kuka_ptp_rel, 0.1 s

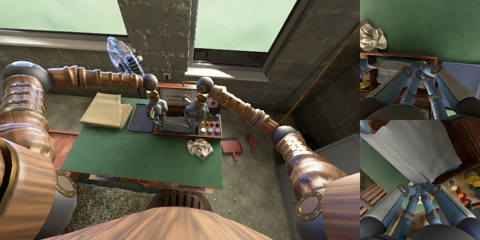R joints 38 50 -86 104 68 -102 152, 538 -42 958, -25 14 -96, 2 -99 -15, 0, tips 0 -8 180, 10 0 181, 0 11 184, -10 2 183. L joints 44 84 -115 108 94 -68 16, 538 152 958, -26 -13 -96, -70 70 10, 0, tips 0 11 181, 11 4 184, -1 -7 182, -12 1 182. Torso joints 477. Camera 105 4 1707, 53 4 -85, 7 -100 0

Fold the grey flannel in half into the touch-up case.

R: PTP_REL {A1 -0.22, A2 0.12, A3 0.20, A4 -0.55, A5 0.06, A6 0.10, A7 -0.37}
L: PTP_REL {A1 -0.13, A2 -0.10, A3 0.10, A4 -0.53, A5 0.15, A6 -0.13, A7 -0.39}
